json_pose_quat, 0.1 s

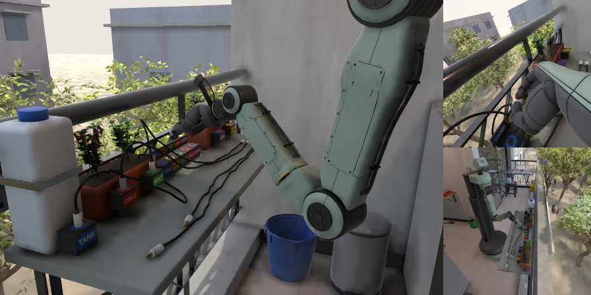R 663 1 118, 62 52 -59, 65 -76 1, 1, tips 21 42 129, 24 69 131, 8 54 75, -13 52 67. Base. Camera -155 613 371, 68 -68 -28, -70 -71 0
{"arm": {"position": [0.663, 0.001, 0.118], "rotation": [0.152, -0.835, -0.311, -0.427], "gripper": 0.001, "thumb": [0.021, 0.042, 0.129], "index": [0.024, 0.069, 0.131], "middle": [0.008, 0.054, 0.075], "ring": [-0.013, 0.052, 0.067]}, "base": [0.000, 0.000, 0.000]}

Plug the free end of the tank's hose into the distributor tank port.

{"arm": {"position": [0.665, -0.014, 0.118], "rotation": [0.151, -0.841, -0.357, -0.377], "gripper": 0.000, "thumb": [0.023, 0.053, 0.124], "index": [0.026, 0.058, 0.125]}}
